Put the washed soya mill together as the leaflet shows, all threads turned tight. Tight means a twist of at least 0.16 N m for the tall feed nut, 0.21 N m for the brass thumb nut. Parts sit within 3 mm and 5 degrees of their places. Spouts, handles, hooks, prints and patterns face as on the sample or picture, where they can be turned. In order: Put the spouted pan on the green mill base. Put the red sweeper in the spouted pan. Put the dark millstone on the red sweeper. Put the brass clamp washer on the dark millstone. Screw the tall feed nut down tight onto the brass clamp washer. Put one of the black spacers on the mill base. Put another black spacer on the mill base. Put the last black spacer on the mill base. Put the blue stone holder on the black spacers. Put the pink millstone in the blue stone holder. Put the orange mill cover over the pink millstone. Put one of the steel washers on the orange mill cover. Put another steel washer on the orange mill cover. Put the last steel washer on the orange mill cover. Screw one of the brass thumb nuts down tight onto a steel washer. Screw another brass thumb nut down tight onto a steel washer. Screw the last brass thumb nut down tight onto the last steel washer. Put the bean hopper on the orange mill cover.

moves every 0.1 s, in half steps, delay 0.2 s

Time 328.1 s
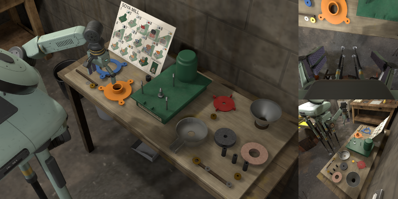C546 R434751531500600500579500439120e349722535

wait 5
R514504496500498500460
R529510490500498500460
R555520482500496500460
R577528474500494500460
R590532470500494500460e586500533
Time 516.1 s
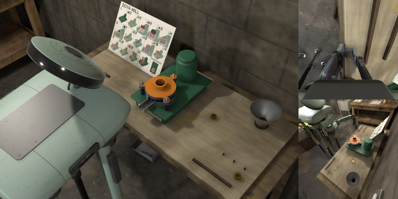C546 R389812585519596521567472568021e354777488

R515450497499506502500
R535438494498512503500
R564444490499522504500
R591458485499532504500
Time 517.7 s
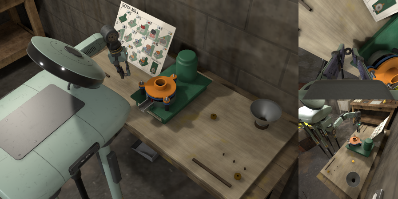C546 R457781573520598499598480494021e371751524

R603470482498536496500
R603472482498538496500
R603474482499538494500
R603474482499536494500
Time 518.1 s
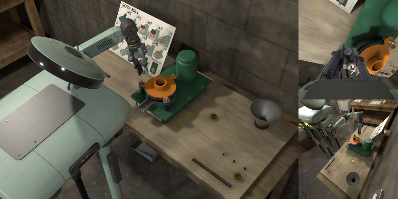C546 R480774569520598492592478468021e387746538

R600476482499536494500
R602478481498536493500
R585488486498530493500
R561500490499522494500
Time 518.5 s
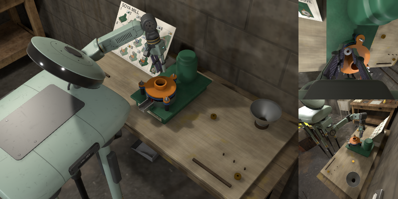C546 R502768565520597484578475443021e407743549

R532516495501512496500
R514524498
R503518500
hold
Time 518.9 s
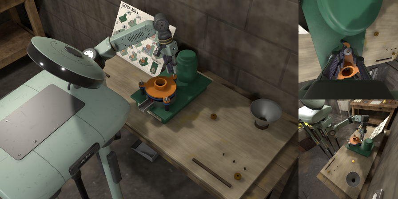C546 R514770563520596481568472433021e420744553

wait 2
R500500500
R500504500500500497500
R500508500
R500510500498500499500
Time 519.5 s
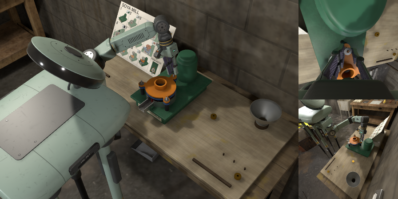C546 R514771563521596481568472433021e420746554

R500510500
R500512500
R500510500
R500506500
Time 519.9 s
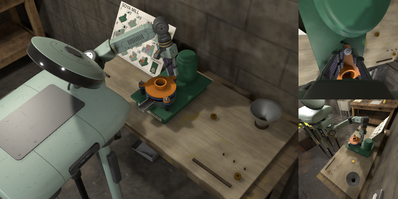C546 R514773563522596480568471433021e419747554

hold
hold
hold
R500500500500500500510
R500500500500500500508
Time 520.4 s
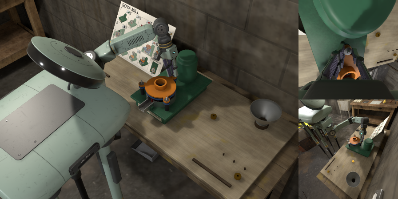C546 R514775563522596480568471433021e419748554

hold
hold
hold
hold
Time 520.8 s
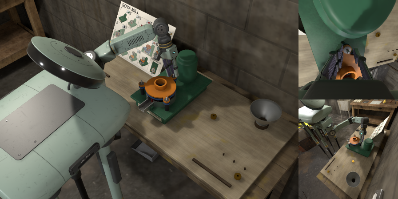C546 R514775563522596480568471433030e419748554

R500486500
R501470498e505476497
R508456493500492503500
R516454487498482506514
R531472474497466510500
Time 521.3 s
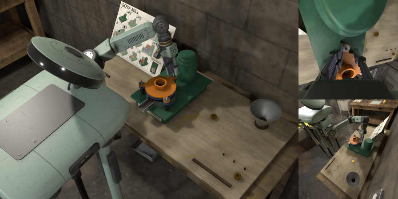C546 R514770562522596481569471433030e419746553

R544500463496452515500
R558518452495442516500
R561528449496436518500
R562536447496432518500
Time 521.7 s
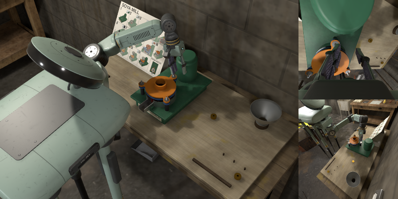C546 R522766556518597484587477458044e426737552

R563542446498428516500e564478497
R562546447500430516500e570494499
R563550446500430516500e578510501
R565550447500430513500e581514498
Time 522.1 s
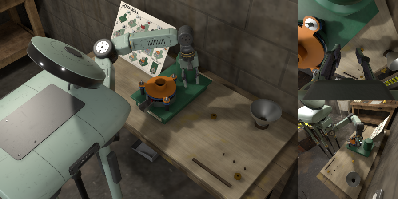C546 R536775544512599490599489508044e438730551

R564548448501430511500e580502489
R563550446504428511500e585508486
R561550446505430509500e585520486
R553548455505440507500e575516483
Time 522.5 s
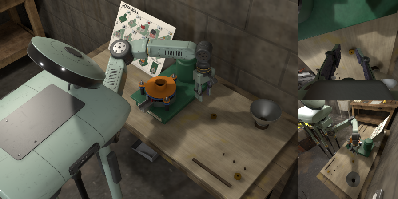C546 R551786532505600495582499558044e456732550

R544544463505450507500
R526540477503468502500
R510532490
R500518500
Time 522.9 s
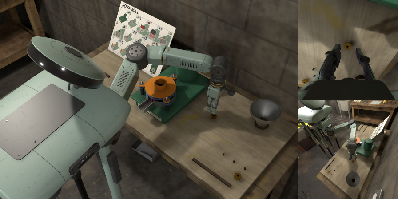C546 R562796522499600500551500586044e474735546

R500506500500500500500
hold
hold
R497508500
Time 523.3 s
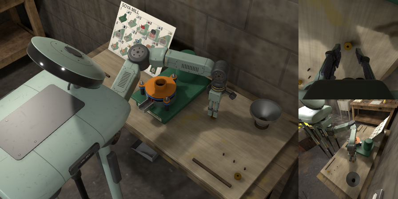C546 R562800522499600501549500587044e475736546

R497518500498500499500
R497532500
R497542500
R498536499
